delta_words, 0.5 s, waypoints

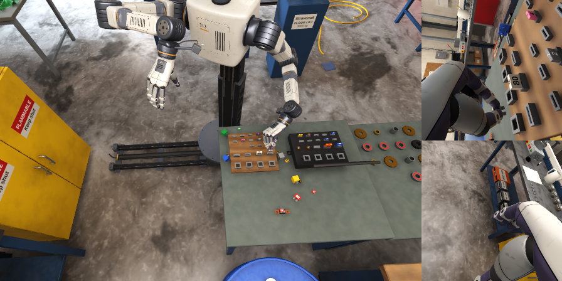R -178 639 569, 0 100 0, -46 0 -89, 96, tips 15 -12 123, 21 106 124, 4 106 125, -13 107 122, -28 104 102. L 263 1056 566, 0 75 -66, 97 16 19, 0, tips 14 -36 124, 17 -52 125, 6 -45 65, -10 -43 57, -21 -42 52. Base. Camera 2019, -3 86 50, 100 4 0

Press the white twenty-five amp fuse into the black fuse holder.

R right 0 L right 8 down 31 away 12 tipnear 8 cw 3 tipright 10t501494498i500505498m500500500r499500499l500500499 B500500500
